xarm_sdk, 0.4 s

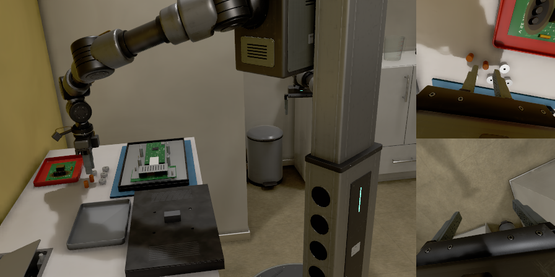R 425 -503 25, 0 0 -100, 74 68 0, 110. L 550 477 52, 0 0 -100, 82 -58 0, 32. Base. Camera -702 972 645, 72 -59 -37, -65 -76 -6
right.set_servo_cartesian([424.8, -503.1, 24.8, -180.0, 0.0, 132.6])
right.set_gripper_position(850)
left.set_servo_cartesian([549.6, 476.8, 52.1, 180.0, 0.3, 54.8])
left.set_gripper_position(247)
base.move(0.0, 0.0, 0.0)

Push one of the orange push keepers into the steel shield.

right.set_servo_cartesian([424.7, -503.1, 25.0, -180.0, 0.0, 132.5])
left.set_servo_cartesian([549.6, 476.8, 40.6, 180.0, 0.1, 54.8])
